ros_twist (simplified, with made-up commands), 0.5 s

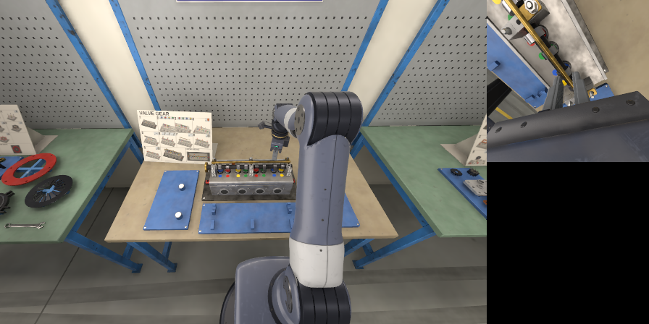R 582 7 197, -1 1 -100, 96 -28 -2, 18. Base. Head 0 48. Camera 20 154 778, 67 0 -74, 0 -100 0

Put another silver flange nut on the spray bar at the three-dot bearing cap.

twist: {linear: {x: -0.027, y: -0.225, z: -0.022}, angular: {x: 0.02, y: -0.01, z: 0.94}}
gripper: {position: 0.022}
cmd_vel: {linear: {x: 0.000, y: 0.000}, angular: {z: 0.000}}
head: {pan: 0.00, tilt: 0.00}
